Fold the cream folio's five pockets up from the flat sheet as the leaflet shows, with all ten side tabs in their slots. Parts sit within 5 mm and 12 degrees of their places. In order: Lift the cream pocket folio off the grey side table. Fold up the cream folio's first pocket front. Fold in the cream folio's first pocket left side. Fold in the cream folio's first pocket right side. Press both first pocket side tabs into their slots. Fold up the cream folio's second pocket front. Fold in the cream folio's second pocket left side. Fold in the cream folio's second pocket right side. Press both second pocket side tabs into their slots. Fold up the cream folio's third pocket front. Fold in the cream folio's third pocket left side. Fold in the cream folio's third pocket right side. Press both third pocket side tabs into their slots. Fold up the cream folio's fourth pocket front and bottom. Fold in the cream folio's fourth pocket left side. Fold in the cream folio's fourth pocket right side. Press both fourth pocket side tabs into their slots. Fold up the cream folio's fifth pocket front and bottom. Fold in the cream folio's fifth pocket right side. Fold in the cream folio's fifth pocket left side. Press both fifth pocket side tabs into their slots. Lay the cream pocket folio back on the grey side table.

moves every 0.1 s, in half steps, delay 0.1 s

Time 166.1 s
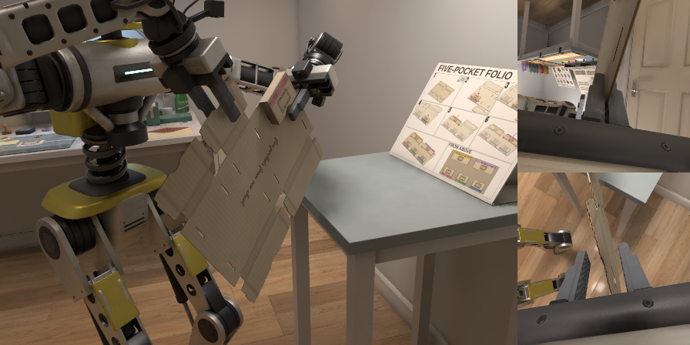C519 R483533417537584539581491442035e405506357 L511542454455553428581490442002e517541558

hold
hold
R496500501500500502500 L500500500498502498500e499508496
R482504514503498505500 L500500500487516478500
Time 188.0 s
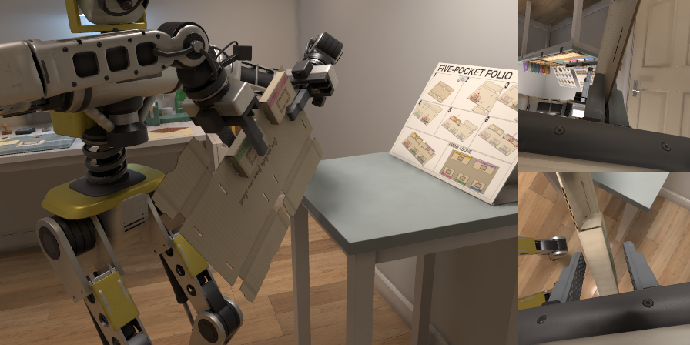C519 R492547423538584539580491441046e414509359 L511542455454552428580490441002e517542557

R464396472503494507500 L510486518479526465500
R455420479505492509494 L518482527474530458500
R429454472505494507500 L518480529478524469500
R406482464 L516480527487516480500
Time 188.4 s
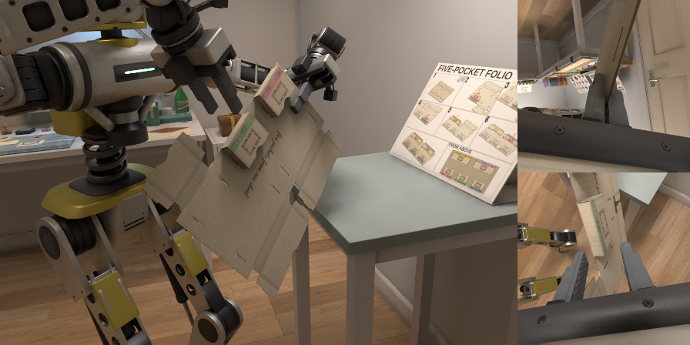C519 R482529416533584542583495444040e405502358 L513539459454553428565465433002e516541559

R398498465502498502500e394516495 L516478527490510484500e495496509
R411506473502498502496e405512502 L515482524494508489500
R434506480e430512506 L512488518495506493500
R461504488500498502500 L507492509
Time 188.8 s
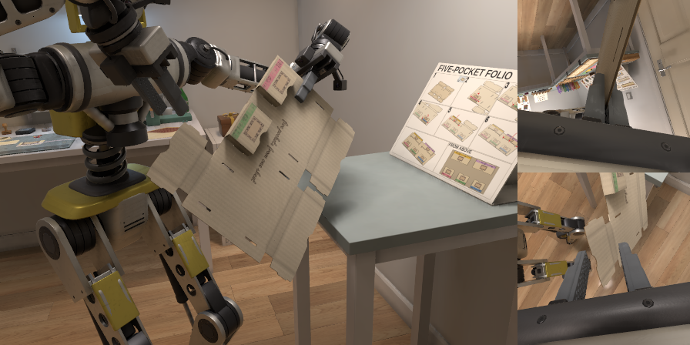C519 R462528410532584544583497445036e385505357 L516535464454553428556454431002e515540561

R484502496
L502500500500500500500
hold
L500500500
